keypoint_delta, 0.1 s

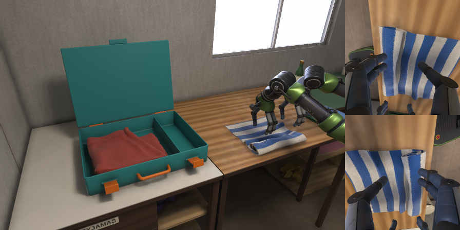R 552 528 955, 2 100 -5, 39 -6 -92, 64, tips 0 -41 146, 12 41 147, -12 40 147. L 396 528 889, 3 100 -5, -39 6 92, 65, tips 0 42 146, 12 -41 147, -12 -40 147. Base. Camera 620, 0 46 89, 100 1 0

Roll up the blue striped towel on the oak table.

R496500517506498489492502520t500512498i500490499m500491499 L497500516499498499494502511t500497500i500503500m500503500 B500500500
